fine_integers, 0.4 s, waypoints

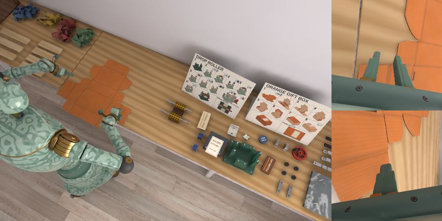R 427 -230 54, 70 21 -69, 68 11 73, 0. L 483 232 71, 41 -27 -87, -3 -96 28, 27. Base. Camera 37 -837 1527, 34 21 -92, 50 -87 -2
42700,-22953,5382,16079,19623,9097,0,48323,23165,7054,27909,496,6006,2716,0,0,0

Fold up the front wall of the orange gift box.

34921,-20553,5856,13398,18911,12101,1500,50505,23222,9297,25516,166,5871,4915,1,3,2
